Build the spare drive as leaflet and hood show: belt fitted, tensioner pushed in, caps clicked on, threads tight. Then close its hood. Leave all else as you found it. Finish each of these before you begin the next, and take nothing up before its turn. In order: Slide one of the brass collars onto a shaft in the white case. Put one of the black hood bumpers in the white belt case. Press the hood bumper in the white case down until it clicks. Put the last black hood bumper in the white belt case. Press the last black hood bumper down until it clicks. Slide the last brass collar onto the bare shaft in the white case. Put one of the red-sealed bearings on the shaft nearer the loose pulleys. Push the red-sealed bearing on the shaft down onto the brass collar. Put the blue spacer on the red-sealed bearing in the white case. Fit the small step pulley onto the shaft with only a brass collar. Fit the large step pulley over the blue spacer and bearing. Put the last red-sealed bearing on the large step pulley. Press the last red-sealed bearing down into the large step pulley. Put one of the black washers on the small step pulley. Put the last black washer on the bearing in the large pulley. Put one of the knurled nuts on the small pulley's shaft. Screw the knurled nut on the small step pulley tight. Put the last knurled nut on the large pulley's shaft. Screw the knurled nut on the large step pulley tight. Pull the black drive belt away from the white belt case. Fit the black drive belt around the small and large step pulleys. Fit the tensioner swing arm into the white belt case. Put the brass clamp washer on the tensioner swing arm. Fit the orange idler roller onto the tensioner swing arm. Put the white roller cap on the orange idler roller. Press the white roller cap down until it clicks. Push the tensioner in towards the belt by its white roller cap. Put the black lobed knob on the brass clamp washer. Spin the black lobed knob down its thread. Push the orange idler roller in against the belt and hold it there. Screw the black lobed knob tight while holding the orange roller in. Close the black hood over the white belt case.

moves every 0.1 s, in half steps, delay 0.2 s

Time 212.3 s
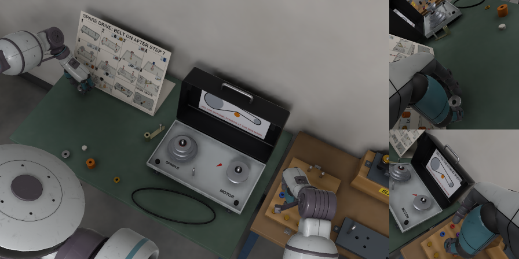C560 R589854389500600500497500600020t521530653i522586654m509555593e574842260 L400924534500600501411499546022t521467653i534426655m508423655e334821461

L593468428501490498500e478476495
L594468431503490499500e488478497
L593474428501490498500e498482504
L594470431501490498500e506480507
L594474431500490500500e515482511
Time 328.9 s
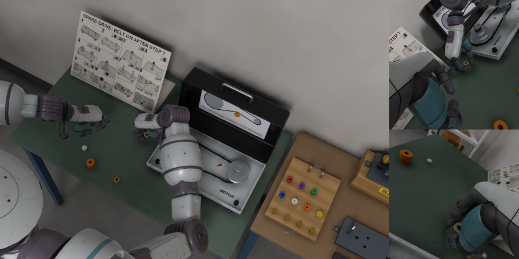C560 R472928478500600500412500547014t522539653i533571654m509576654e511881359 L424896466500600500415500447004t524459633i527424635m509445592e289820447

Ri499494498
R500496500500502500500
R500484500500504500500
R500466500500508500500
R503440497500518500500
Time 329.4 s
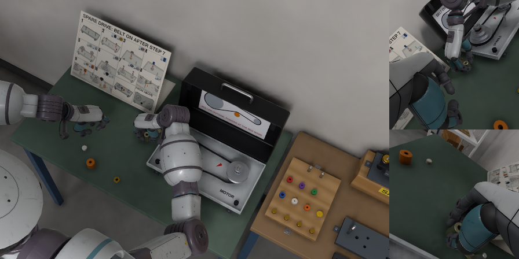C560 R472928478500600500412500548014t522539653i534571654m509576654e511881359 L424897466500600500415500447004t524459633i527424635m509445592e289820447

R507422494500530500500
R516410487503538499500t501515496i499493498m500491496
R524408479503540499500t501517495m499490496
R536416470500542500500t501519494i498492498m499489495
R544424462500542500500
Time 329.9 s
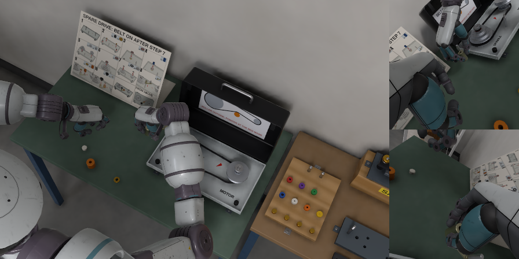C560 R473913477500600500423500563014t522539653i534571654m509576655e515881355 L424896466500600500415500447004t524459633i527424635m509445592e289820447

R555438456500542500500t501520494i498491497m500487495
R562448450500540500500
R570460447500540500500
R574470446500542500500
R576484447500542500500
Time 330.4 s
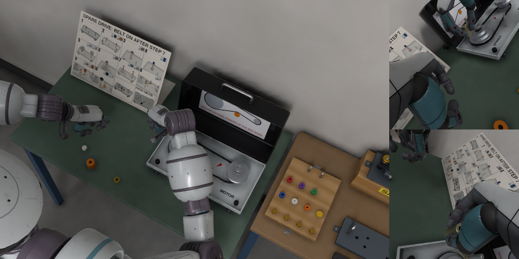C560 R485895467500600501451499587012t521540653i534569654m509576655e523881343 L424897466500600500415500447004t524459633i527424635m509445592e289820447

R577498445498542499500
R572514441498540499500
R570522440499540497500
R563532437499540497500
R558536438498540499500
